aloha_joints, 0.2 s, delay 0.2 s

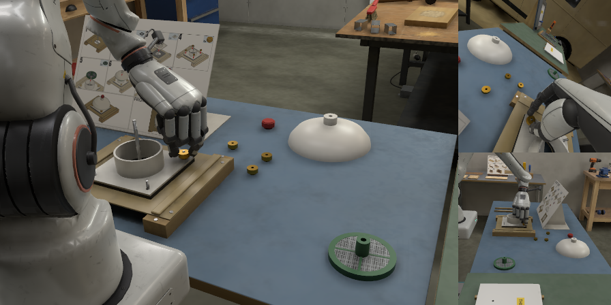R joints -29 23 113 -55 82 118, 500 105 69, 0 1 -100, -7 -100 -1, 2, tips 11 49 177, 32 82 178, 9 63 99, -14 58 88, -30 57 80. Torso joints 522. Base. Camera -228 -405 526, 77 43 -47, 46 -89 -4
[-0.503, 0.405, 1.971, -0.965, 1.425, 2.060, 0.01, 0.011, 0.049, 0.177, 0.032, 0.082, 0.178, 0.009, 0.063, 0.099, -0.014, 0.058, 0.088, -0.030, 0.057, 0.080, 0.522, 0.000, 0.000, 0.000]

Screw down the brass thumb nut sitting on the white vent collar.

[-0.503, 0.406, 1.970, -0.965, 1.425, 2.061, 0.00, 0.026, 0.062, 0.173, 0.025, 0.071, 0.175, 0.009, 0.063, 0.098, -0.014, 0.058, 0.088, -0.030, 0.058, 0.080, 0.522, 0.000, 0.000, 0.000]
